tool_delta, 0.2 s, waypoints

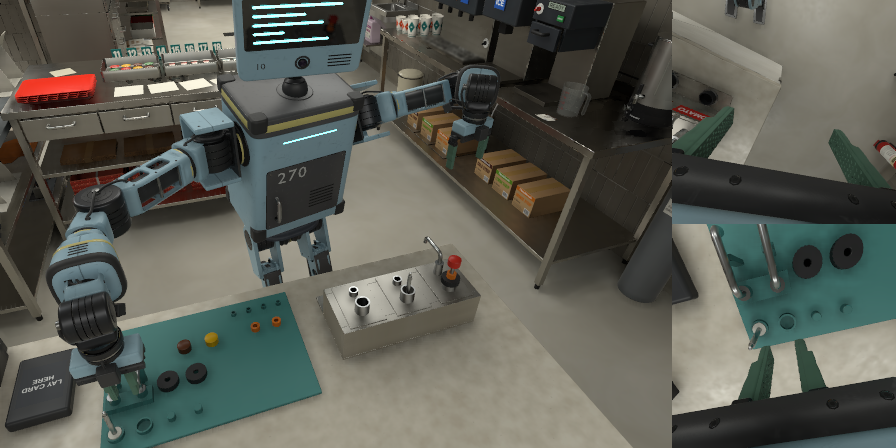R -390 765 480, 0 100 1, 94 -1 34, 26. L 384 609 1130, 0 100 0, 84 0 54, 110. Base. Camera 906, 1 60 80, 100 -2 0

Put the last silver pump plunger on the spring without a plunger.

R495466508501499500500 L500500500 B500500500
